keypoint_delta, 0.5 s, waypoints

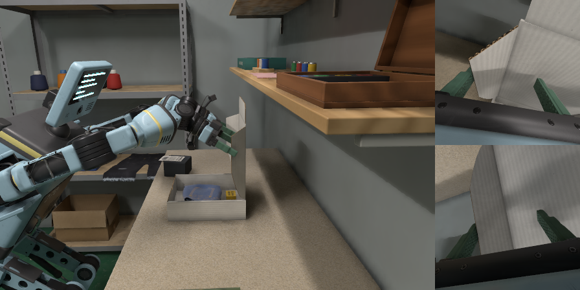R 55 298 1025, 85 51 -12, 15 0 99, 100. L 53 294 1253, 85 50 14, 16 1 -99, 100. Base. Camera 561, 0 27 96, 100 1 0

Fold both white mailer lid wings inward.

R507501500500499500500499500 L506500500500500499500500499 B493500500
